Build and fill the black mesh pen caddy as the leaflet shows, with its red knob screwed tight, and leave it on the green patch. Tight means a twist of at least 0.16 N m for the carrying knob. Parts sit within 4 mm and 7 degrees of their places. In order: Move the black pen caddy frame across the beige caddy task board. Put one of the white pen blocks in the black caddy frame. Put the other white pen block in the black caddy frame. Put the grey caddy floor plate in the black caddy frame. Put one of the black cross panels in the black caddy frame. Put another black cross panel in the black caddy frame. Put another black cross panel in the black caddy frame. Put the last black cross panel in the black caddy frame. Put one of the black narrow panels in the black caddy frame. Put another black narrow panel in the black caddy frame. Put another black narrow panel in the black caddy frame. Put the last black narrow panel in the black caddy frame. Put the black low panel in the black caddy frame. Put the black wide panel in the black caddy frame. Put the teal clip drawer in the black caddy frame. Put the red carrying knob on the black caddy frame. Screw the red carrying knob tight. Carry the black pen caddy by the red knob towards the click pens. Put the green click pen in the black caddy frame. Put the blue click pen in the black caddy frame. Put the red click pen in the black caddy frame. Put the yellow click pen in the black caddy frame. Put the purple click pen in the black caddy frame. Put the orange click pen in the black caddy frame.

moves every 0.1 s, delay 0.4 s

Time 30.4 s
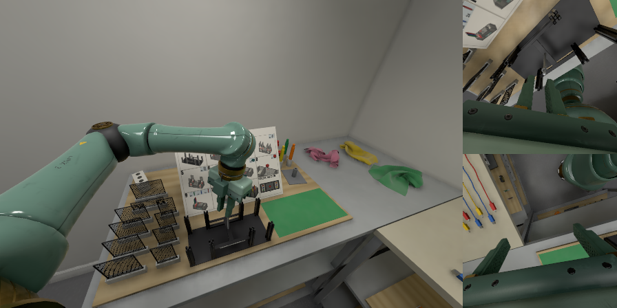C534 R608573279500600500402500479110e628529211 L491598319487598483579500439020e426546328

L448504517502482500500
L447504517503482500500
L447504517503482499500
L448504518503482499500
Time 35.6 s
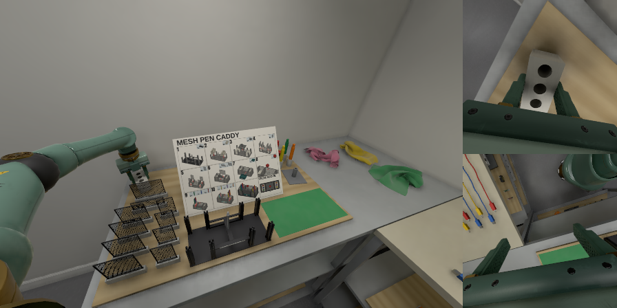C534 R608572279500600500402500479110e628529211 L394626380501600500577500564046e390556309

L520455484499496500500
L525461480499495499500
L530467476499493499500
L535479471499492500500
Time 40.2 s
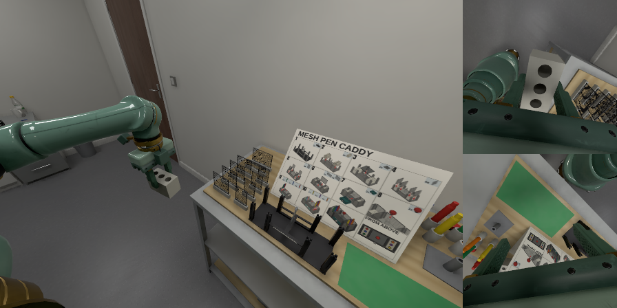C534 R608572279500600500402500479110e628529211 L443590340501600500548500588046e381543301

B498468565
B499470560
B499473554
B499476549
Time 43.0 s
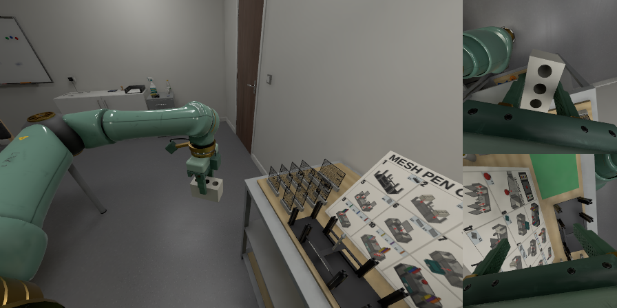C534 R608572279500600500402500479110e628529211 L481592336500600500525500597046e410539322

L553502495500490499500
L553502495500491499500
L553502495501491499500
L553502494501490499500
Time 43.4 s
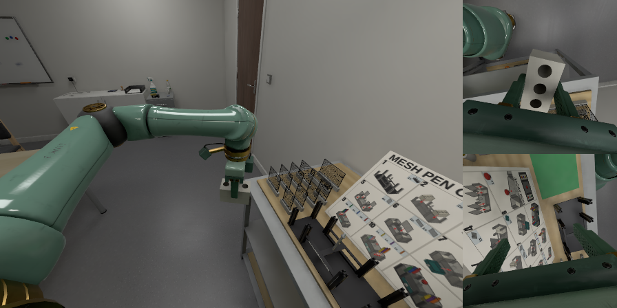C534 R608572279500600500402500479110e628529211 L503594334499600500511500599046e431537328

L553502494501490499500
L553502495501490499500
L553502495501490499500
L553502495501491499500
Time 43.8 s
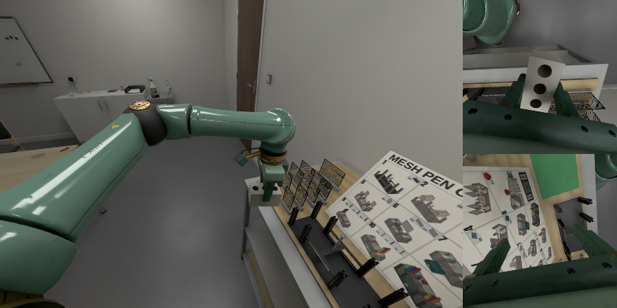C534 R608572279500600500402500479110e628529211 L526595332499600500497500600046e454536327

L550503496501491499500
L538508496501493499500
L523513497501496498500
L510510500
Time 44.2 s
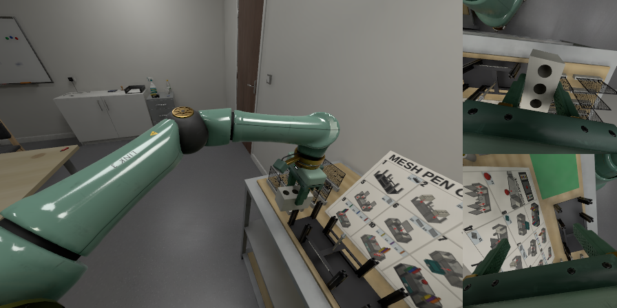C534 R608572279500600500402500479110e628529211 L548596329499600499483500599046e477537320

L502503502501499499500
hold
hold
L500503497499500500500
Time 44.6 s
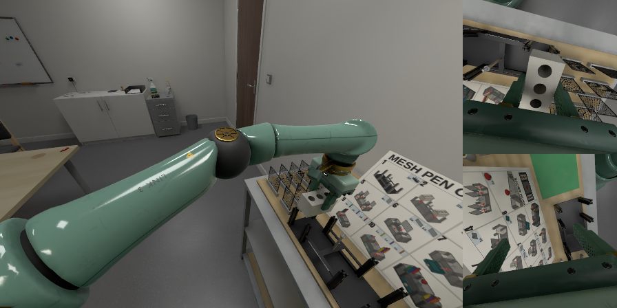C534 R608572279500600500402500479110e628529211 L565601327500600500473500596046e495543307

L500508496498500499500
L500512496
L500516499
L500526499
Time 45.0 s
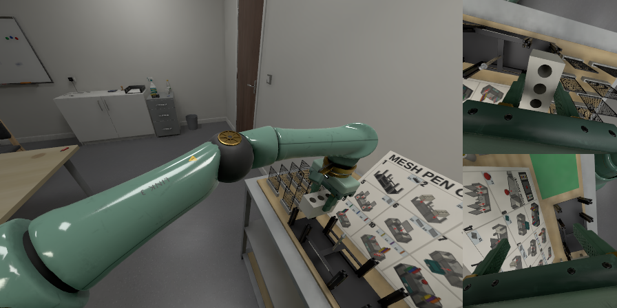C534 R608572279500600500402500479110e628529211 L565601327500600500472500596046e495543307

L500535499
L500539499
L500538500
L500529499
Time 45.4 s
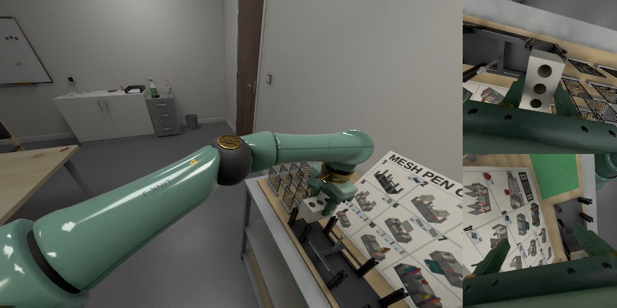C534 R608572279500600500402500479110e628529211 L565606326501600499472502596046e495546307

L500519499
L500508499
L500502500
hold
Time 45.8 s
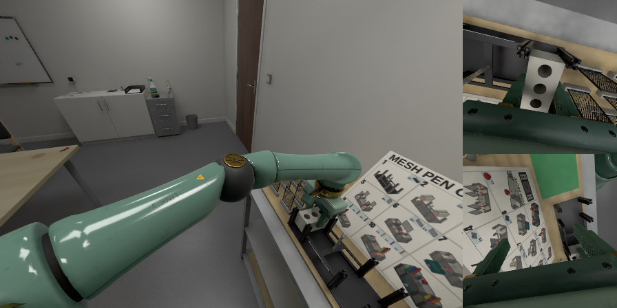C534 R608572279500600500402500479110e628529211 L565622326501600498472502596046e497555305

hold
L500502500500500500510
hold
hold
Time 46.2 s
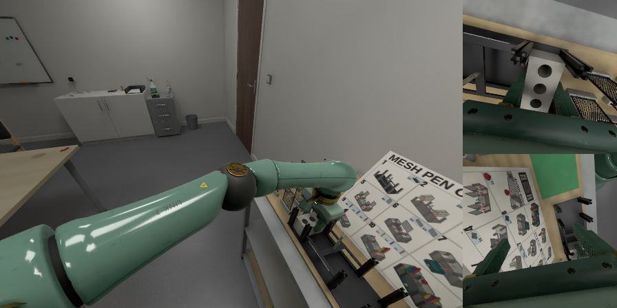C534 R608572279500600500402500479110e628529211 L566626326501600498472502596046e498558304

hold
hold
hold
hold
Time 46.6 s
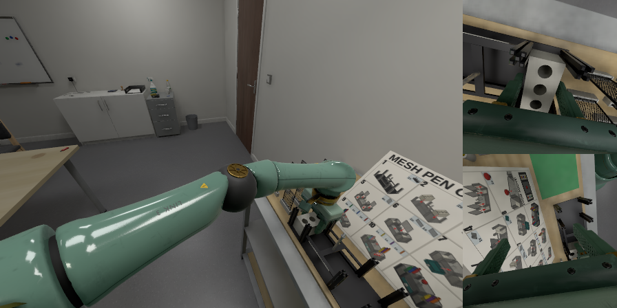C534 R608572279500600500402500479110e628529211 L566627326501600498472502596056e498558303

R513493499502497501460 L500484500e498487504
R527486498504493501460 L500468499
R538481497505490502470 L499454500
R543479497506489502500 L497451500
R547479498506488502500 L482458503
R548481497506488502500 L465469505e460474532
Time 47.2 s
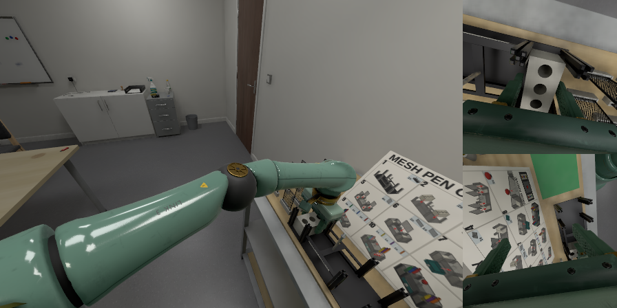C534 R612570279499600501403500476077e629530208 L566623326501600499472502596056e497554305

R548487497507488502500 L452478508e450476534
R549493497507488502500 L448482508
R551500496506487503500 L448483507
R550508496506487503500 L447484508
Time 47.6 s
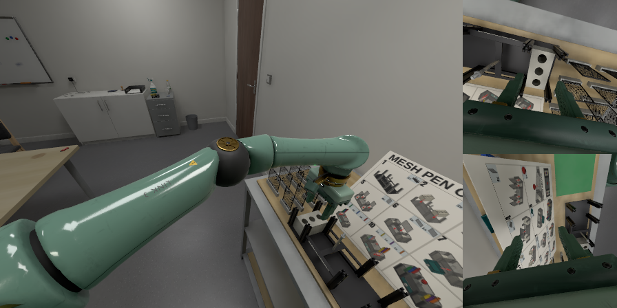C534 R631562278495599509408499461062e629531205 L561605327501600499472501596056e487543314

R546518497506488503500 L447485508
R541527498505490502500 L447484508
R531537498504493501500 L447484508
R521546498503495501500 L447484508
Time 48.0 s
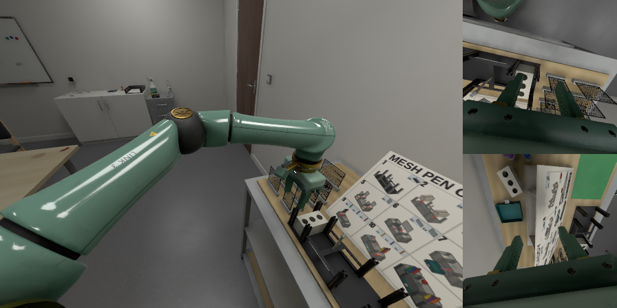C534 R649560276488598516416499446062e629533206 L543598330502600500473501596056e470537323

R512551499502497500500 L447484508
R506552500 L448484507
R502553500 L447484508499499501500
R500553500e502517497 L447484508
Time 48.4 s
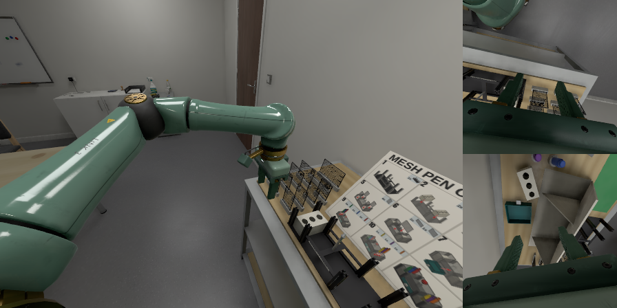C534 R666570275481596520425499434062e629537213 L521592333502600500473501596056e448532327

R499553500500500500500e499516498 L447485508499500501500
R499552499e499517501 L448485508
R499545499 L448484508
R499534500 L448484508
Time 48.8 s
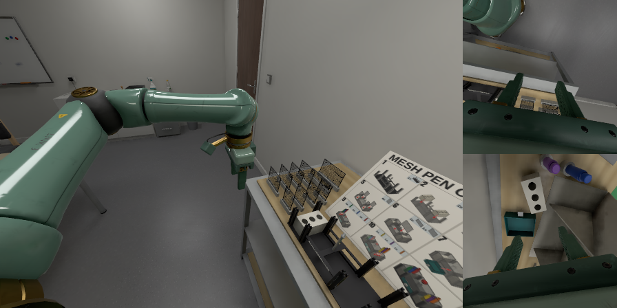C534 R670592275480596521427500432062e630546212 L500585337502600500472501596056e427529326

R499518500 L450485507
R499506500 L454487507499500501500
L465490505
R500500500 L477493504
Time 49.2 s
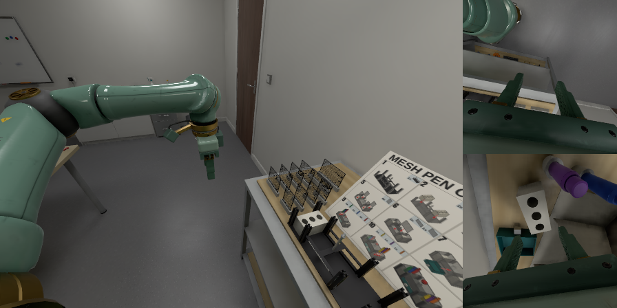C534 R670615275479596521427499432062e630554213 L475577341502600499472501596056e404528317

L489497502
L496499501
hold
hold
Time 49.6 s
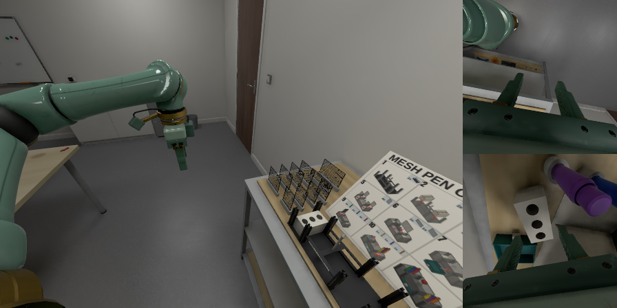C534 R670618275480596521427500432062e630555213 L460573343502600499472502596056e395530312

hold
hold
L499499499
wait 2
L500500499
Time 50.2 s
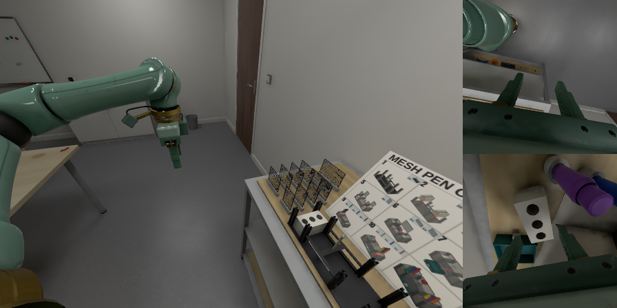C534 R670618275480596521427500432062e630555213 L457572344501600499472502596056e394530311

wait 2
R499511501
R498521501501500499500
R499522501
R500516499
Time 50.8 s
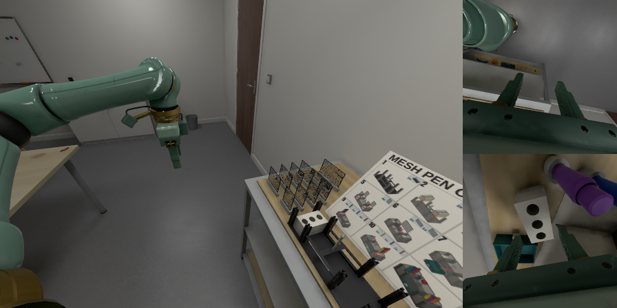C534 R670618275480596521427500432062e630555213 L457572344501600499472502596056e393530310

R500508499
hold
hold
R500500500500500500460
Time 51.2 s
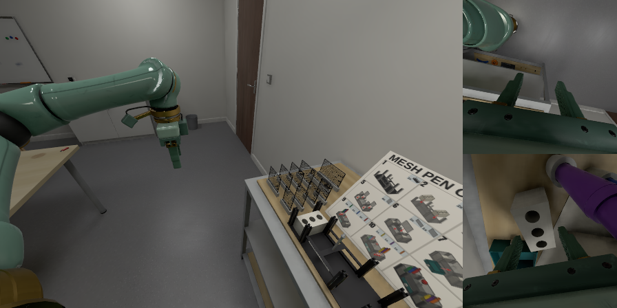C534 R669624275481596522427501432062e629558214 L457572344501600499472502596056e393530310

R500500500500500500460
R499500500500500500460
R499499500500500500490
R500499499500500500490
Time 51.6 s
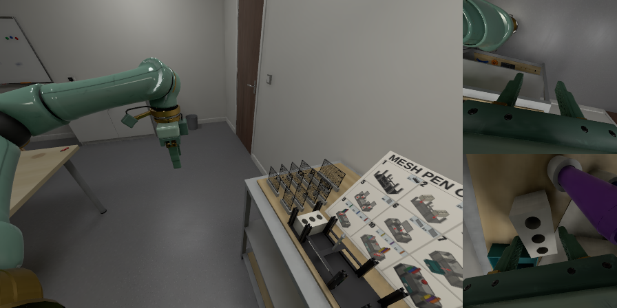C534 R669627275481596522427501432060e629559215 L457572344501600499472502596056e393530311

R500499499500500500490
hold
hold
hold
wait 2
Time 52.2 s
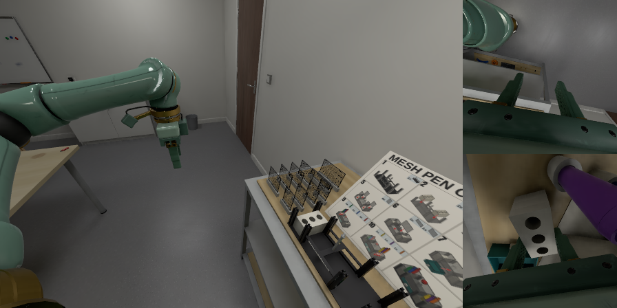C534 R669627275481596522427501432046e629559215 L457572344501600499472502596056e393530311

hold
hold
R500499500
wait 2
R500482500
R500463501
R500450504
R500446507
R500443510e500477509
R500443511e499476513
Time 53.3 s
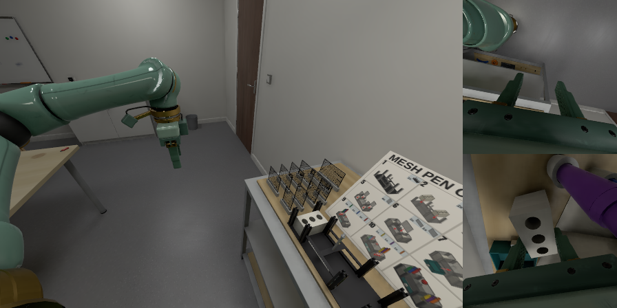C534 R669622276481596522427501432046e629558214 L457572344501600499472502596056e393530310

R499443511e497477516
R497444512e496476520
R493444514
R489446515
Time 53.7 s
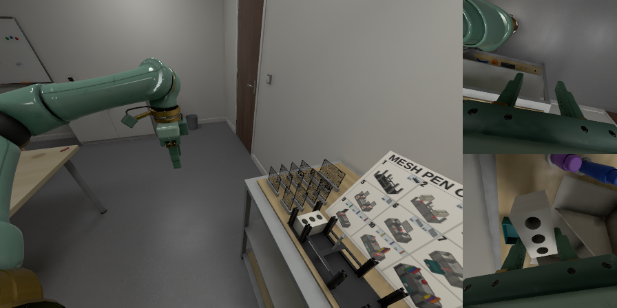C534 R669599279481596522427501432046e630550214 L457572344501600499472502596056e393530310

R484448517
R479450516
R469456511
R460463506500499500500
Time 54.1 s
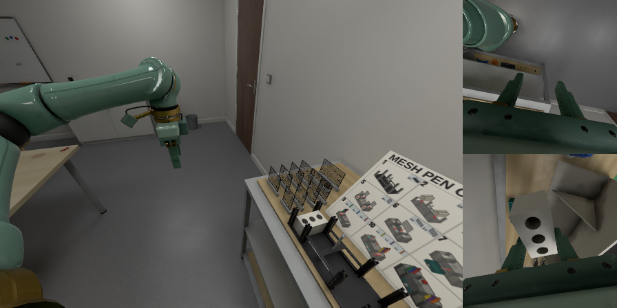C534 R668576284480596522427501432046e628539221 L457572344501600499472502596056e393530310

R452474503500496500500
R447484501500492501500
R445494496499487501500
R446502490499483502500
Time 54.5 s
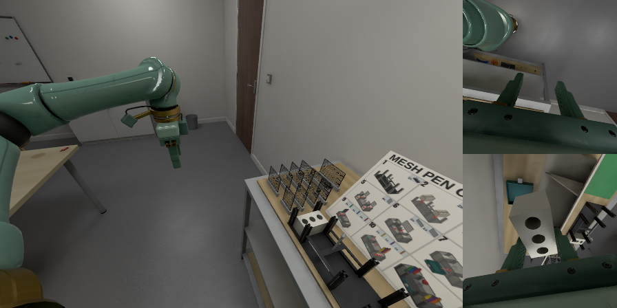C534 R655555290481596522427501432046e626529223 L457572344501600499472502596056e393530310

R450514484500481502500
R454525483500481502500
R457532487500480501500e504513486
R457535492499480501500
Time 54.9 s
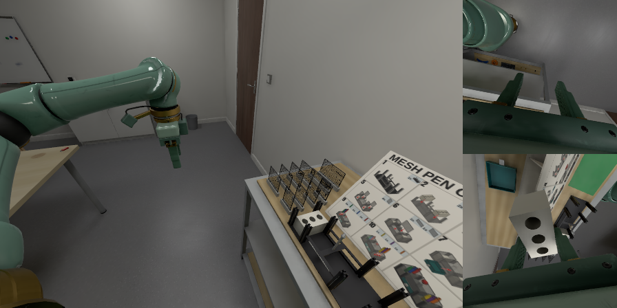C534 R635551290479596519436502423046e627528218 L457572344501600498472502596056e393530310

R457535495499480501500
R457535495500480501500
R458535495500479502500
R458535494500479501500
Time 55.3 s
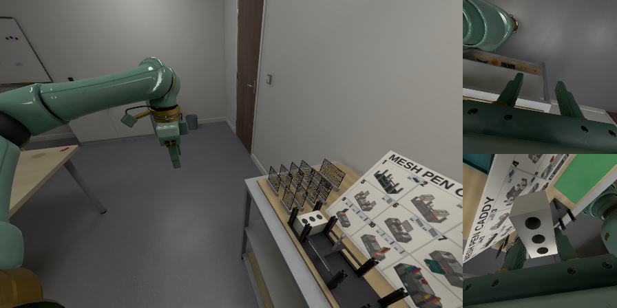C534 R614563284474596511463501407046e629534210 L457572344501600499472502596056e393530311

R457535495500480501500
R457534495500481501500
R458534495500480501500
R461534495500481501500
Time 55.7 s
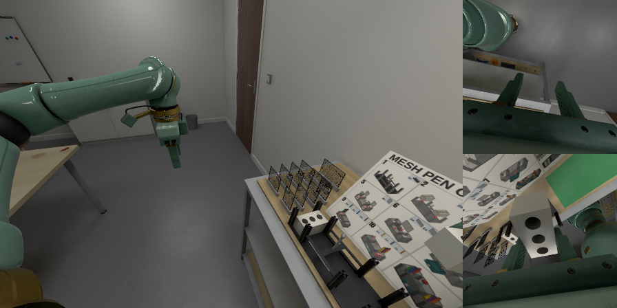C534 R599576283471596504488500401046e630538212 L457572344501600499472502596056e393530311

R471532497500486501500
R482527498500491500500
R491516498
hold
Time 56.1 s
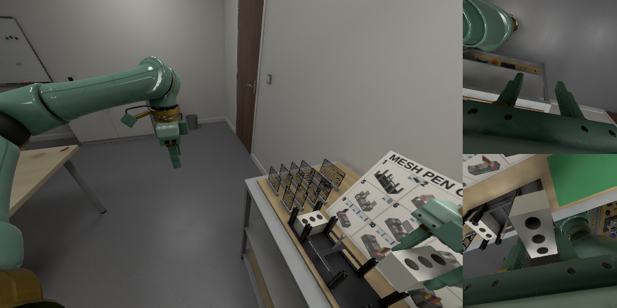C534 R579592281472596494520500402046e629546221 L457572344501600499472502596056e393530310

R500500500
hold
R500501500
R500504501501500500500
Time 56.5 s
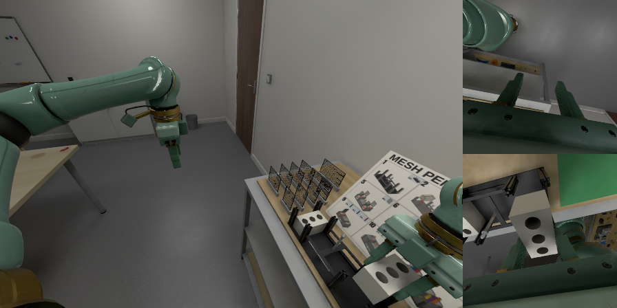C534 R574600280472596491528500404046e628550224 L457572344501600499472502596056e393530310

R501508503502501501500
R501512503
R500516501
R499526500
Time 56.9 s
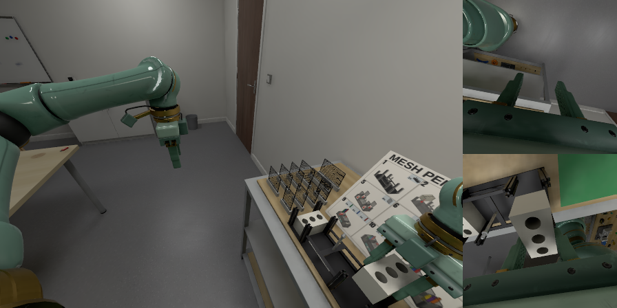C534 R575601281472596492528500404046e628551224 L457572344501600499472502596056e393530310

R499535500
R500539500
R500538500
R500529500
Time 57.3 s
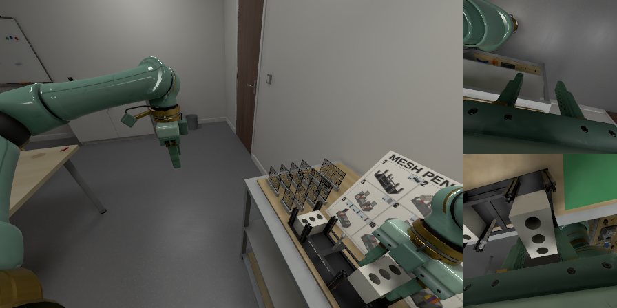C534 R575606282471596493527501404046e628553224 L457572344501600499472502596056e393530310

R500518500
R500508500
hold
hold
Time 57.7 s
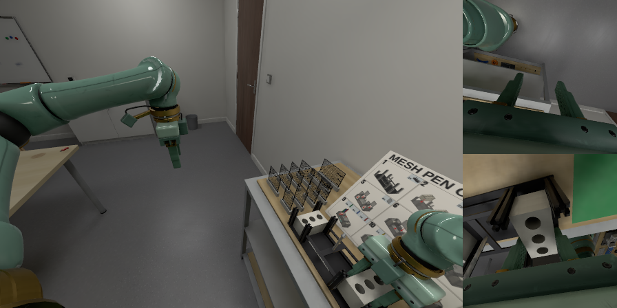C534 R575624282471596493527501404046e626563224 L457572344501600499472502596056e393530310

R500503500500500500510
hold
hold
hold
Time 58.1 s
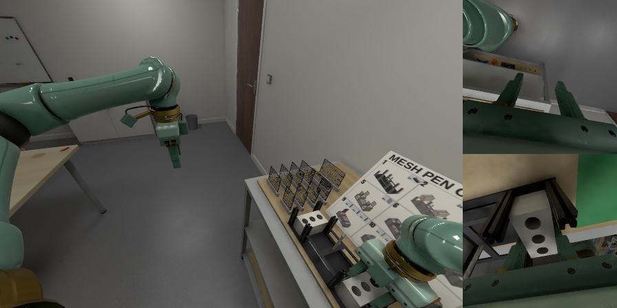C534 R575625282472596493527501404046e626563224 L457572344501600499472502596056e394530311

hold
hold
hold
R500484499
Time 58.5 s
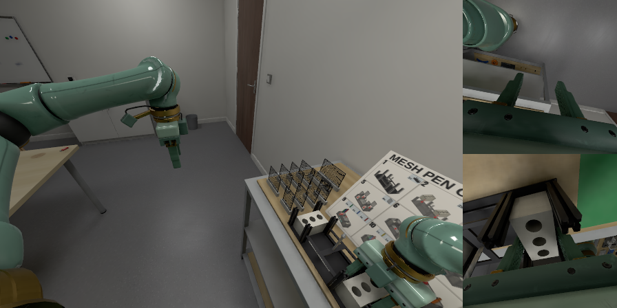C534 R575626282472596493527501404056e626564224 L457572344501600499472502596056e393530310

R500467499
R500456500e504475500
R500455500
R501464500
R500476499
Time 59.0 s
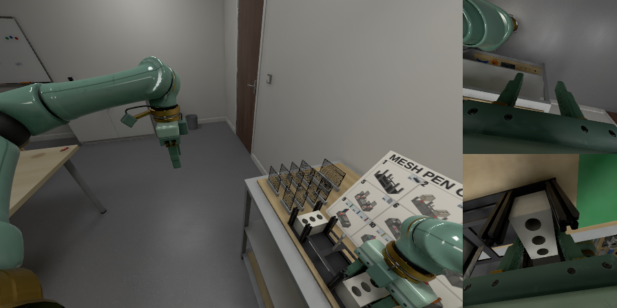C534 R575624282472596493527501404056e626563224 L457572344501600499472502596056e393530310

R500488500
R500496500
hold
hold
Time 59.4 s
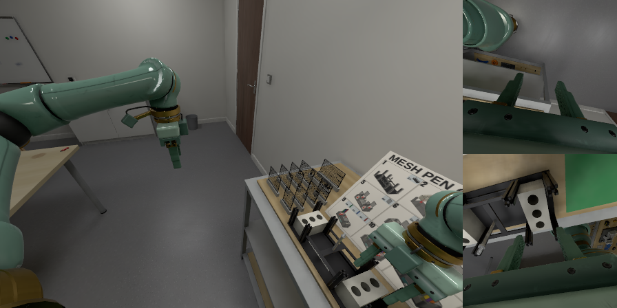C534 R575606282472596494527501404056e628553224 L457572344501600499472502596056e393530311

hold
hold
R500500499
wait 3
B500501498
B501504492
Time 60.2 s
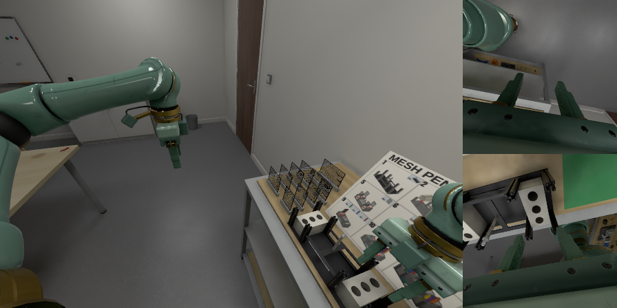C534 R575604282472596493527501404056e628552224 L457572344501600499472502596056e393530311

B503508483
B505513473
B506518464
R499500500 B508522456
B509526448
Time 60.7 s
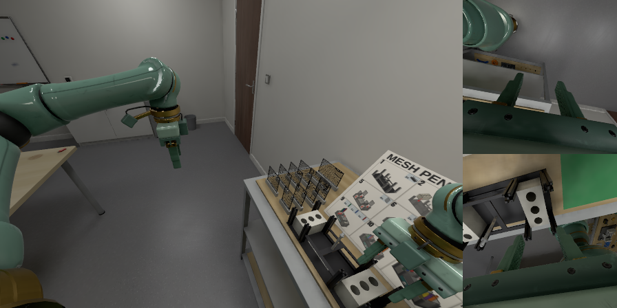C534 R575604282472596493527501404056e628552225 L457572344501600499472501596056e393530310

B511529440
B512532434
B514535428
B515538424
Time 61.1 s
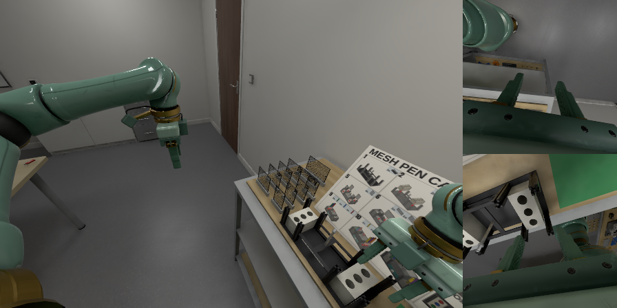C534 R575604282472596493527501404056e629552226 L457572344501600499472501596056e393530308

B515539420
B516540417
B516541416
B516541416
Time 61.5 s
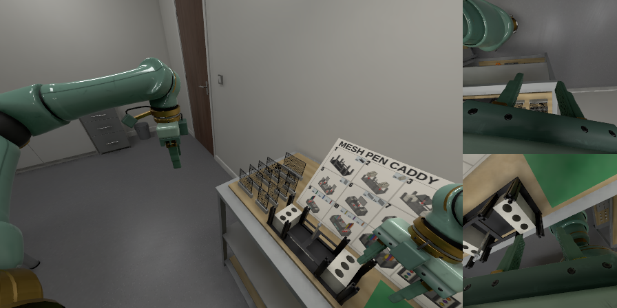C534 R575604282472596493527501404056e629552227 L457572344501600499472502596056e392530306

B516541416
B516540418
B515539421
B515537425
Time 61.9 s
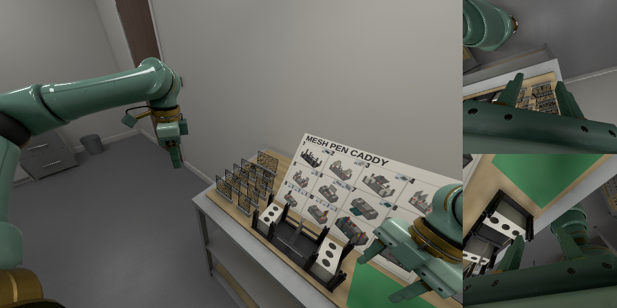C534 R575604282472596493527501404056e629552227 L457572344501600499472502596056e392530306

B514534430
B512531437
B510528443
B509524450
